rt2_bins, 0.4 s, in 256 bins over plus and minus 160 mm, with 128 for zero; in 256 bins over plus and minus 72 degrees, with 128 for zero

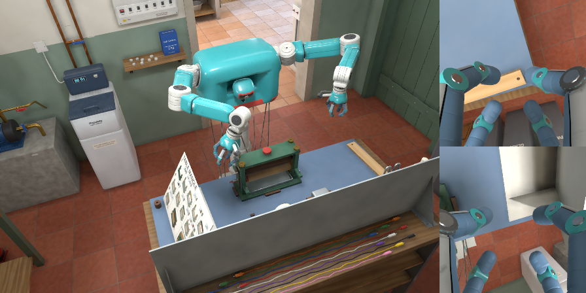R 554 -261 322, 0 -38 -93, -77 -59 24, 52, tips 0 -33 123, 33 0 123, 0 33 123, -33 0 123. L 398 372 263, 0 0 -100, -90 -44 0, 35, tips 0 24 123, 24 0 123, 0 -25 123, -24 0 123. Base. Camera 1503 -507 1292, -72 18 -67, 31 95 -8

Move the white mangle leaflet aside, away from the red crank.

0 148 59 120 114 133 137 149 128 128 128 128 128 128 128 128 128 128 128 128 128 128 128 128 128 128 183 128 128 128 128 128 128 128 128 128 128 128 128 128 128 128
